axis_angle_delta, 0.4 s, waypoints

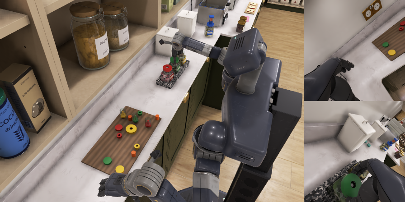R 520 -573 129, 0 0 -100, 33 -94 0, 53, tips 10 12 124, 24 79 125, 7 81 126, -10 41 57, -22 41 52. L 299 456 260, 0 0 -100, -100 0 0, 96, tips 15 12 123, 21 -106 124, 4 -106 125, -13 -107 122, -28 -104 102. Base. Camera 37 760 1047, 32 -66 -68, -90 -44 0

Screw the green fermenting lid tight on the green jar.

right position: -0.1 0.1 0.1; rotation: 0.00 0.02 -1.00 21.3; gripper: 3.7; thumb: 0.9 1.1 -0.1; index: -0.1 -0.7 -0.1; middle: -0.1 -0.7 -0.1; ring: 0.0 0.0 0.0; little: 0.0 0.0 -0.1
left position: 0.0 0.0 0.0; rotation: -0.58 -0.81 -0.12 0.1
base: 0.0 0.0 0.0
